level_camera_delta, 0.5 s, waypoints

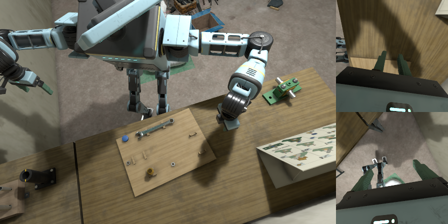R -648 725 461, 0 100 0, -99 0 16, 110. L 187 853 319, 1 100 0, 27 -1 -96, 32. Base. Camera 973, -7 91 42, 100 8 0

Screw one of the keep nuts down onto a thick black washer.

R500500500 L327515388500511501500 B500500500
